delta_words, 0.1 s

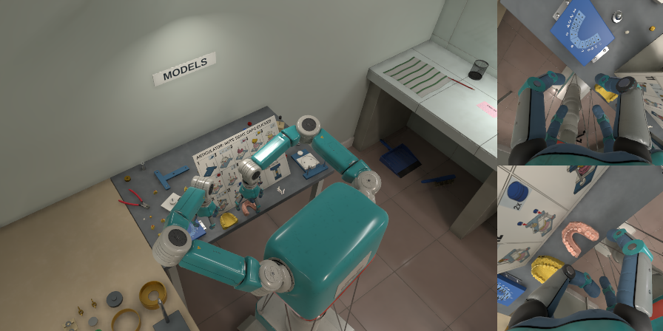R 25 1401 975, 1 100 0, 58 -1 -82, 19, tips 0 24 87, 56 0 123, 0 56 123, -56 0 123. L -147 1340 847, 0 100 0, -58 0 81, 61, tips 0 37 124, 37 0 123, 0 -37 123, -38 0 123. Base. Camera 1474, 1 77 64, 100 -2 0

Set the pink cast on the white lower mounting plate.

R down 4 away 2 open 1t500500497i500500500m500501500r500500499 L right 0 open 1t500500499i500500500m500500500r500500500 B500500500
